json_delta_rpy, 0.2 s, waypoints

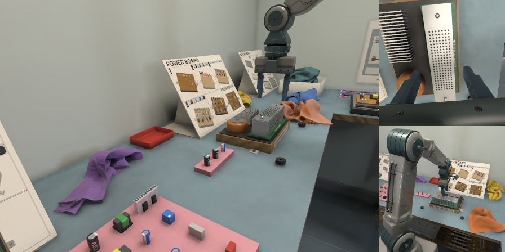R 496 -55 947, 0 0 -100, -100 -1 0, 66. Base. Camera 309 660 1105, 56 -76 -35, -81 -58 -4

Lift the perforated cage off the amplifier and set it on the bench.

{"arm": {"position": {"x": -0.5, "y": 1.4, "z": -50.5}, "rotation": {"roll": 0.4, "pitch": -0.1, "yaw": 0.1}}}
